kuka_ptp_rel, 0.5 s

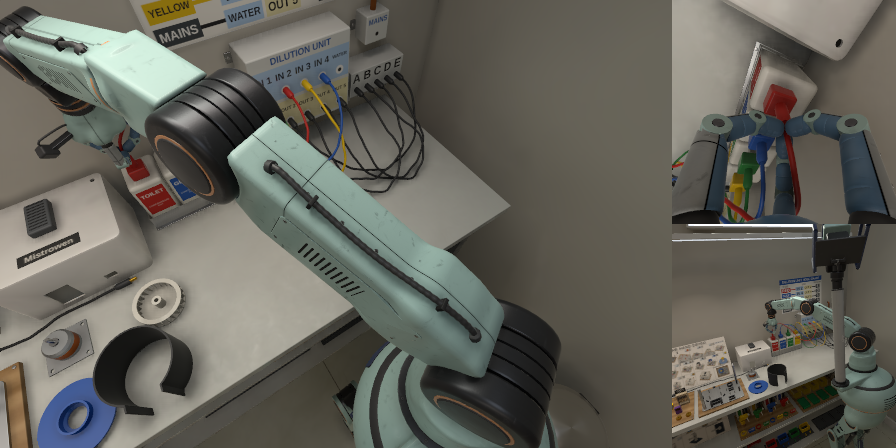R joints -26 54 40 -9 71 32, 659 289 207, 20 -2 -98, 98 -8 20, 4, tips 0 -9 131, 9 5 131, -9 6 131. Torso joints 307. Base. Head -32 58. Camera 29 173 695, 45 -28 -85, -53 -85 0

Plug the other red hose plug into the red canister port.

PTP_REL {A1 -0.20, A2 -1.66, A3 1.33, A4 0.00, A5 0.38, A6 0.15}
GRIP(30.6)
SET_thumb({thumb_x 0.0, thumb_y -3.0, thumb_z -0.2})
SET_index({index_x 3.9, index_y 2.5, index_z 0.0})
SET_middle({middle_x -7.1, middle_y 3.3, middle_z 1.0})
